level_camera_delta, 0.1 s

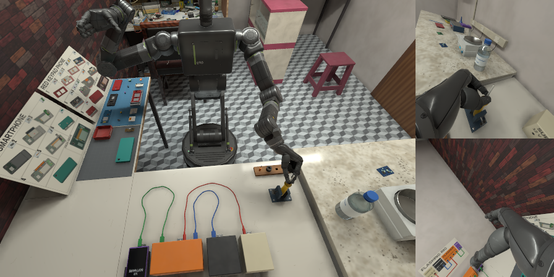R -388 283 718, 35 13 -93, -89 -26 -37, 96, tips 15 -12 123, 21 106 124, 4 106 125, -13 107 122, -28 104 102. L 300 674 316, -11 58 -81, -99 0 13, 0, tips 15 -38 125, 16 -53 126, 7 -44 67, -10 -42 59, -21 -40 54. Base. Camera 798, -2 79 61, 100 2 0

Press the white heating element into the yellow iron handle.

R500500500500500500500 L500498500500500500501t502493498i501506498m500500499r500501501l500500500 B500500500
